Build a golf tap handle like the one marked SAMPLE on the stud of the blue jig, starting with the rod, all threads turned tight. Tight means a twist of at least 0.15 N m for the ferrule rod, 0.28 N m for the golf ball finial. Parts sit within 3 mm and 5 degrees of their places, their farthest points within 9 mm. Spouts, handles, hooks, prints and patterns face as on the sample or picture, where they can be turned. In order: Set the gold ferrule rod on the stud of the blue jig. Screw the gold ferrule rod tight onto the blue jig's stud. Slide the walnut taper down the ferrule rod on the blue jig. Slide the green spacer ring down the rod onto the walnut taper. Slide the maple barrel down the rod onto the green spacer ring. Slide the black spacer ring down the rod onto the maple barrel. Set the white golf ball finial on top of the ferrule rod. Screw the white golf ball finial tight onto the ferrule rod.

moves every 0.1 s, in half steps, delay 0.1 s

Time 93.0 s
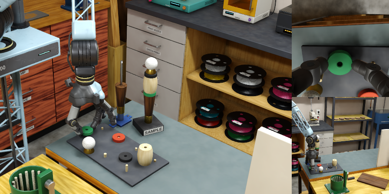C530 R459714564500600500571500570037t500468676i530595676m500528678r470594676e440556636

R500488500
R500472500
R500448500e476478526
R500428500
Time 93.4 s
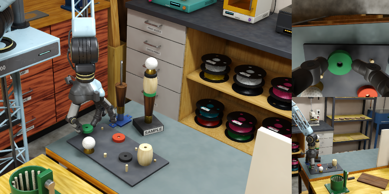C530 R459710564500600500571500570037t500468676i530595677m500528678r470594676e439555637

R502404499499498502500
R502386501501494502500e436454540
R500374500501492502500e426452539
R501372502500492500500e421454535
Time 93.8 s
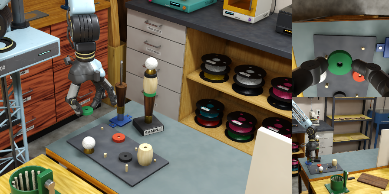C530 R459690564500600500569500572037t500468676i530595677m500528678r470594676e428547644

R505372504500490500500e419456528
R510374509501488502500e420460523
R520376518501488502500e423466519
R529384527499490502500e432474518
